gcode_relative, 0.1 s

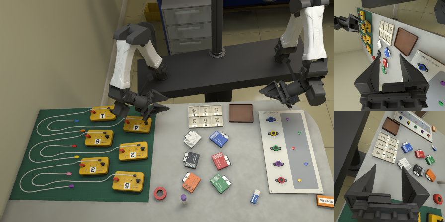R 286 -279 939, 14 78 -61, 96 6 29, 66. L 306 146 949, 1 -83 -56, -19 55 -81, 52. Camera 959 -162 1946, -53 -10 -84, 6 99 -15

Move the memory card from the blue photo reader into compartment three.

T1 G91 G1 X5.8 Y11.2 Z-2.3 A-3.7 B-3.2 C5.8 S66.0
T2 G91 G1 X3.8 Y-7.7 Z-5.4 A2.6 B-4.4 C-2.2 S52.0
